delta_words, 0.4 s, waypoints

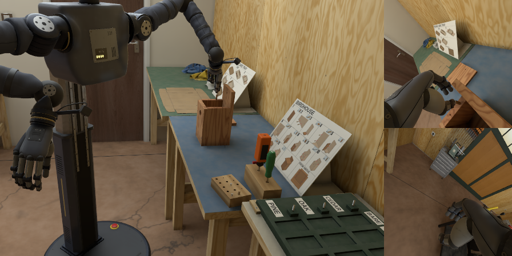R -360 473 731, -9 100 -1, 3 -1 -100, 45, tips 15 17 124, 21 77 125, 5 77 125, -12 78 122, -27 80 109. L 156 473 1643, 1 100 0, -12 0 -99, 17, tips 15 -31 125, 24 -63 125, 6 -63 125, -10 -41 66, -21 -39 60. Base. Camera 723, 2 39 92, 100 -6 0

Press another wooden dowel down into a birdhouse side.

R right 1 up 1 away 1 tipaway 0 open 1t500500500i500500500m500500500r500500500l499499500 L right 2 down 29 away 1 open 1t500500500i499500500m500501501r500500499l500500500 B500500499
